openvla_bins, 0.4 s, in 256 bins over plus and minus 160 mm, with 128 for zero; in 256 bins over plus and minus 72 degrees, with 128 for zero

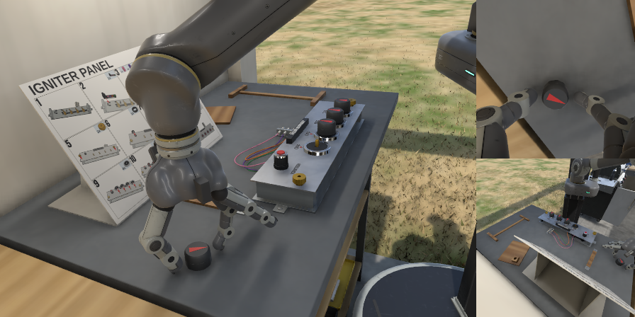R -65 142 608, 9 88 46, 83 -32 46, 56, tips 0 -41 176, 30 124 157, 0 39 178, -30 124 157. Base. Camera 428, -8 -89 -46

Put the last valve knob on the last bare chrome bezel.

128 128 128 128 128 128 65 128 137 128 128 128 128 128 119 128 128 128 128 128 128 128
